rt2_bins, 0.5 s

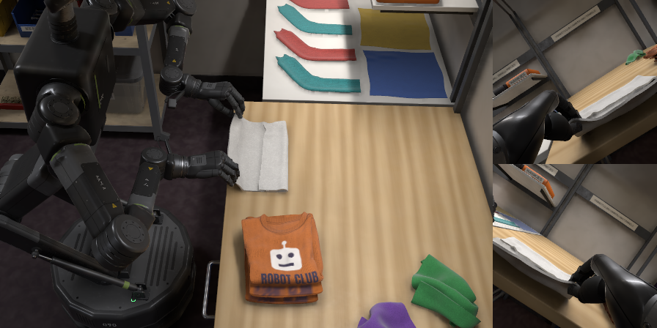R 429 -123 853, 61 15 -78, 78 7 63, 0, tips 15 42 125, 21 56 126, 3 54 126, -12 48 121, -27 50 110. L 431 114 856, 62 -16 -77, -77 5 -64, 0, tips 15 -40 125, 21 -55 126, 4 -55 125, -12 -47 121, -28 -50 109. Base. Camera 518 -1150 2009, -3 68 -74, 100 4 0

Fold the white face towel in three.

0 147 128 143 130 182 127 255 129 132 126 128 126 127 129 126 128 128 127 128 128 128 128 146 128 143 127 184 128 255 129 124 125 128 130 127 128 129 127 128 129 128 128 128 128 128 128 128
